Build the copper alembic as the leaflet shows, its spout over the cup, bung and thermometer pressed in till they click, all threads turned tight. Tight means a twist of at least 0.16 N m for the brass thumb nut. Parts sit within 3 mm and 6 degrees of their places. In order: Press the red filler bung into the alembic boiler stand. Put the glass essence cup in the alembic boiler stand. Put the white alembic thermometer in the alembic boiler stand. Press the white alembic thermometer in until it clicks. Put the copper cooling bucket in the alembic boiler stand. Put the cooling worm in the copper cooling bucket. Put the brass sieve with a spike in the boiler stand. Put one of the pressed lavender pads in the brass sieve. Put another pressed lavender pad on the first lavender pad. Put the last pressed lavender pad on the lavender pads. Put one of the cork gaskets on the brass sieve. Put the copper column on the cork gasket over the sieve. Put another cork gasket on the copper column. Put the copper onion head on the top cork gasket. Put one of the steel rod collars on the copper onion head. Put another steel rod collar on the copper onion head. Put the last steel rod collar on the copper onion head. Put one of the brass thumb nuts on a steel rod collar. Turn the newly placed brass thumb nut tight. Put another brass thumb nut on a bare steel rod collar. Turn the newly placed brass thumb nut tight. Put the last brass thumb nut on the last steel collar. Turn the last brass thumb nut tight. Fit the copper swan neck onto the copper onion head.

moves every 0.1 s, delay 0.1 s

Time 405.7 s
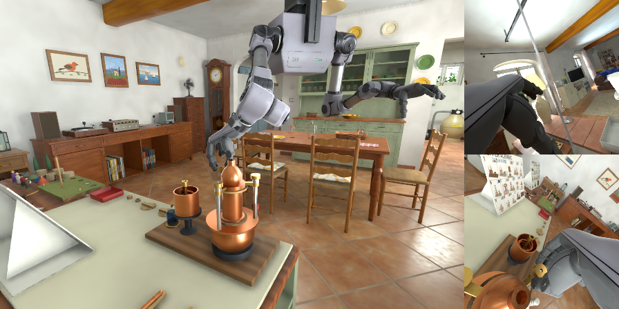C514 R491553413500600500411500546023t515527625i522565626m505565624r488543556l472540551e526501484 L675512468490571430469565570096t515512623i526395624m505394625r484394622l460398603e648520591

R500500500500443500500t500495500i500504500m500504500
R500500500500441500500t500496500
R499500500499442500500t500499500r500499502l500499501
R499499500499441500500r500499505l500499504
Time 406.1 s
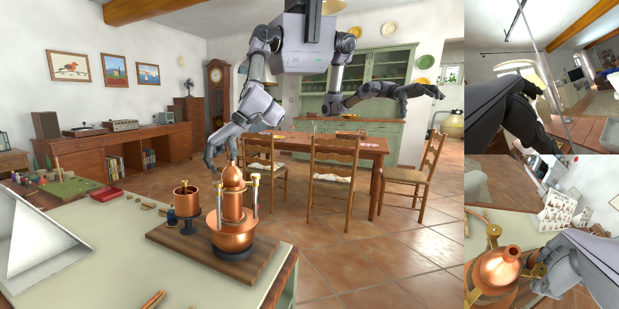C514 R491553413500600500402500479030t514523625i522569626m505568625r488543556l472540551e519511500 L675512468490571430469565570096t515512623i526395624m505394625r484394622l460398603e648520591

R500499500499441499500t501504500i500497500m500499501r500497510l501498509
R500499500500441499500t501506500i499494500m500496501
R500499500499455499500t500506500
R500499500499497499500t500505500i499494500m500495500
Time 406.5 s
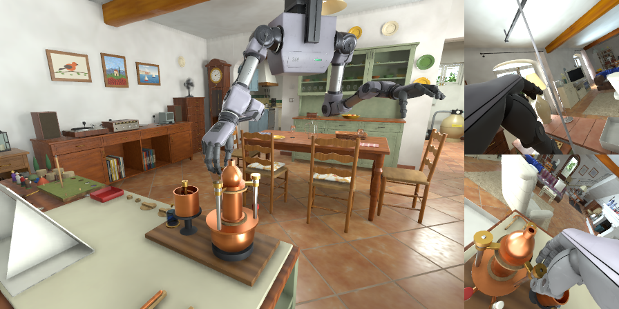C514 R491553413500600501459500409024t515527625i522566626m505567626r489540565l473538559e496510518 L675512468490571430469565570096t515512623i526395624m505394625r484394622l460398603e648520591

R500500499499537499500t500500499i500499500m500494500
R501501499500555500500t500500499i500499499
R500501499500559500500t501507499i500495499m500498499l500500499
R500501500500560500500t502515497i499492498m500496497r500500498l500500498
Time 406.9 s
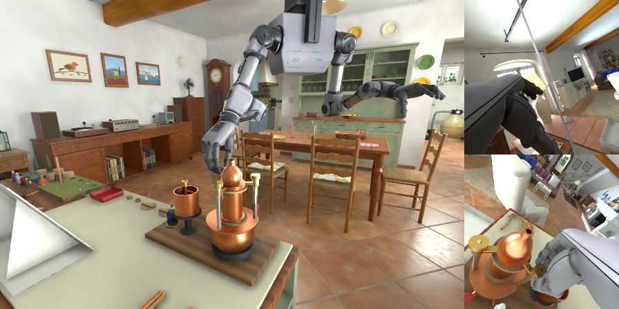C514 R491553413501600499421500438022t515527624i522564626m505563626r489540566l473538560e512513509 L675512468490571430469565570096t515512623i526395624m505394625r484394622l460398603e647520591

R500500500501559501500t502521494i499489497m500493496r500500497l500500497
R500500500501559501500m500492496
R500500500501558501500t501512497i499493498m500495498
R500500500501556500500t501502500i500499500m500499500r500500501l500500501
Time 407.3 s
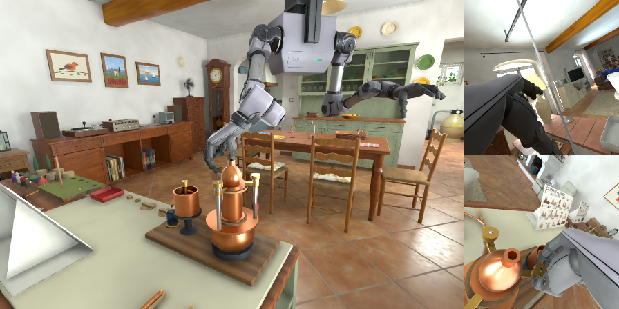C514 R491553413500600499402500518019t514529624i522563626m505563625r489540563l473538557e525504488 L675512468491571430469565570096t515512623i526395624m505394625r484394622l460398603e647520591

R500500500501548500500t501499500i500501500m500501500r500500502
R500499501501515500500t501499500
R501499500500477500500t501499500i500501500m500501500l500500501
R501502502500453500500t500498500i500501500
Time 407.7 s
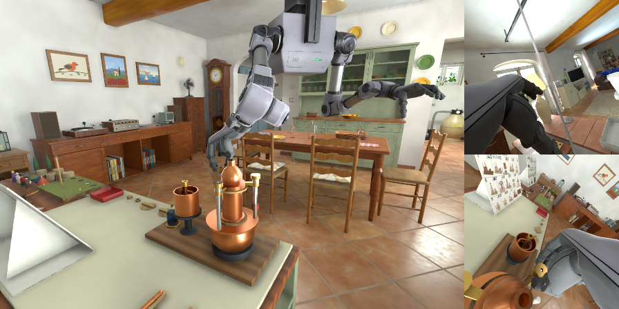C514 R491553413500600500417500556023t515528625i522565626m505566626r489540565l473538558e527499481 L675512468490571430469565570096t515512623i526395624m505394625r484394622l460398603e647520591

R500501501500444500500t500496500i500504500m500503500
R499500500500441500500t500496500i501506499m500505500
R500500500500442500500t500498500i500504499m500503500r500500501
R500500500499442500500i500501500l500500501
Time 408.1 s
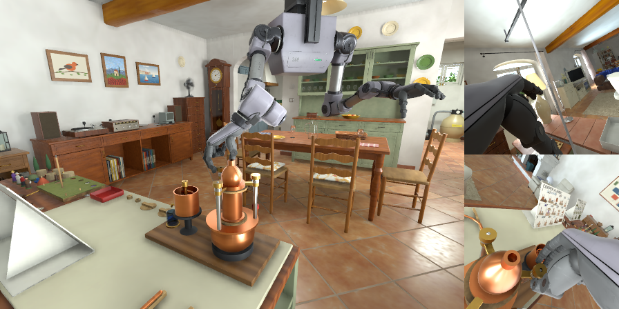C514 R491553413500600500402500481031t515524625i523570626m505569626r489540565l473538559e518512502 L675512468490571430469565570096t515512623i526395624m505394625r484394622l460398603e648520591

R500499500499441500500t500502500m500499500
R499499500499440499500t500506500i500496500m500496500
R500499500500440499500t500506500i499494500m500494500
R500499500499455499500t500506500i499494500m500494500
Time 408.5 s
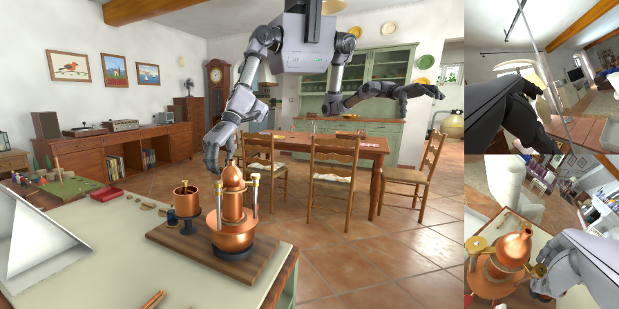C514 R491553413500600500449500414026t515527625i522568626m505567626r489540566l473538560e498511517 L675512468490571430470565570096t515512623i526395624m505394625r484394622l460398603e648520591

R500499500499479499500t500500499i499494500m500494500
Rt500504499i500497499m500497499
R500500499t501511497i500495498m500495497r500501498l500500498
Rt502518495i499493497m500493496r500500497
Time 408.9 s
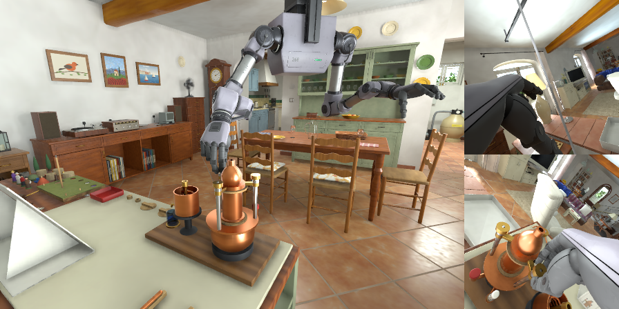C514 R492553413500600500477500403022t515527625i522564626m505564627r489540566l473538560e493508519 L675512468490571430469565570096t515512623i526395624m505394625r484394622l460398603e648520591

R500500499500514500500t501519494i499492497m500492496r500500497l500500497
R500499498500537500500r500500497
R500499498500553500500m500492497r500500497l500500498
R499499498500557500500t503517495r500500497l500500498
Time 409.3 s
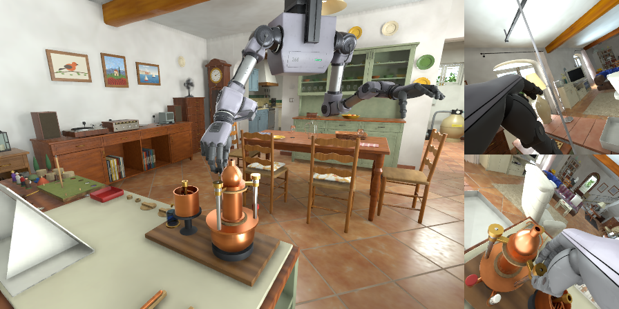C514 R492553413501600500446500416019t513530624i522564625m505564625r489540562l473538556e504513515 L675512468491571430469565570096t515512623i526395624m505394625r484394622l460398603e647520591

R499499499500559501500r500500497l500500498
R500499499500560501500
R500499499501560501500t503518495r500501497l500501498
R500499499501559501500t503517495
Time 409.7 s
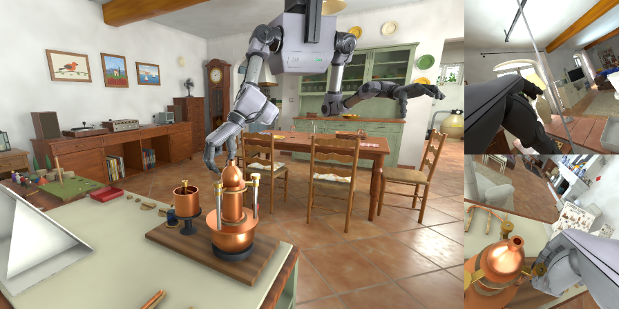C514 R491553413501600499404501474019t514530624i522564625m505564625r489540559l473538554e518512502 L675512468491571430469565570096t515512623i526395624m505394625r484394622l460398603e647520591

R500499499501558501500t502508498i500497499m500496499r500500499l500500499
R500499500500554500500t500499500i500499500m500499500r500499502l500499501
R500499500500537500500i500501500m500500499
R500499500501498500500t500499500m500500499
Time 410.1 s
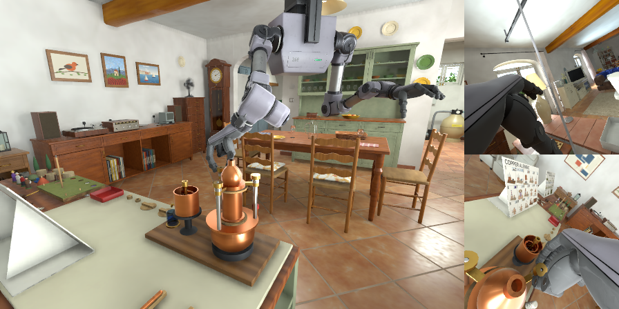C514 R491553413500600499419501558021t514529624i522565625m505565626r489540558l473538554e527495477 L675512468490571430469565570096t515512623i526395624m505394625r484394622l460398603e647520591

R501500501501466500500t500499500i500501500m500500499
R501501501500449500500t500498500i500501500m500500499
R501500500500443500500t500496500i500503500m500503500
R500500500500441500500
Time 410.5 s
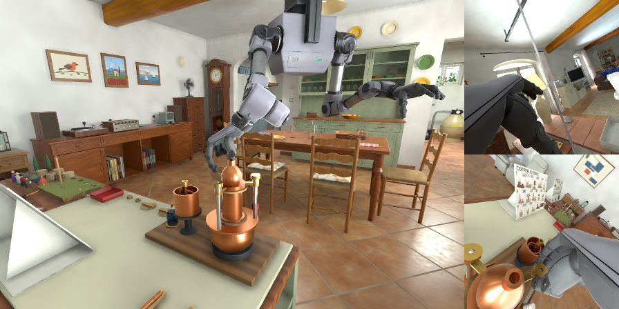C514 R491553413500600500401500513025t514527624i522566625m505567625r489540559l473538554e522508494 L675512468490571430469565570096t515512623i526395624m505394625r484394622l460398603e648520591

R500500501499442500500i500501500l500500501
R499500501499441500500t501499500r500500503l500500503
R500500501499440500500t501503500m500498500r500500507l500500505
R500500500500441500500t501506500i500496500m500495500
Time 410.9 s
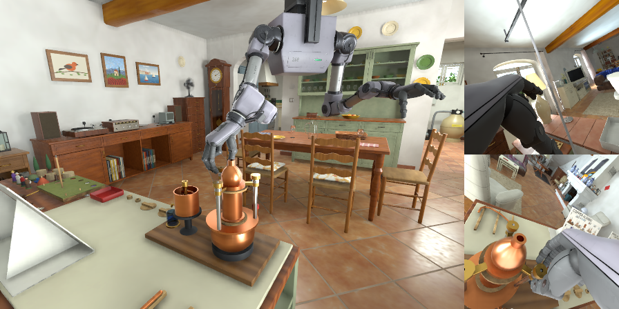C514 R492553413500600500424500435029t514524624i522568625m505569625r489540561l473538556e507513513 L675512468490571430469565570096t515512623i526395624m505394625r484394622l460398603e648520591

R500500500500450499500
R499499499499488499500t500505500i500496500m500495500
R498500499499530499500t500499500i500496500m500499500
R501501499500553499500t500505499i500499500m500499500
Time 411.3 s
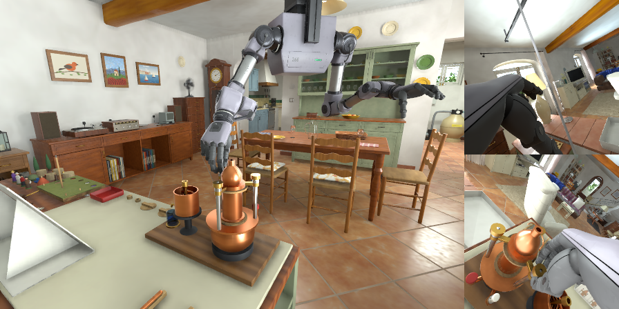C514 R491553413500600500457500410022t515527625i522565625m505564626r489540566l473538559e501512516 L675512468490571430469565570096t515512623i526395624m505394625r484394622l460398603e647520591

R500501499500560499500t502511497i500497499m500496498r500500498l500500499
R499501499500560500500t502517495i500494498m500492497r500500497l500500497
R499501499500560500500t502517495i499493498m500491497
R500500499501561501500t502517495i499493498m500491497r500500497
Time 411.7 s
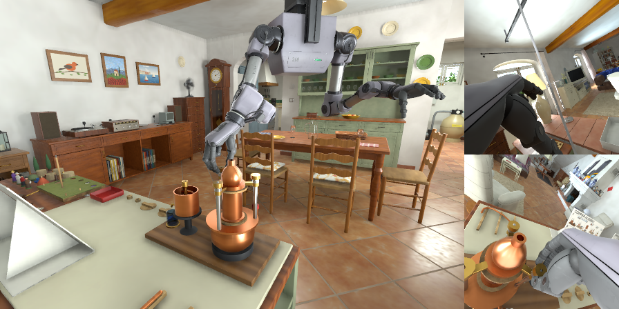C514 R491553413501600499405501470019t515529624i522564625m505564625r489540564l473538557e519511500 L675512468491571430469565570096t515512623i526395624m505394625r484394622l460398603e647520591

R500500500501560501500t502513497i500495499m500493498l500500499
R500500500501557500500t501504499i500498499m500498499r500500501l500500501
R500500500501553500500t500499500i500501500m500501500
R501499501501524500500
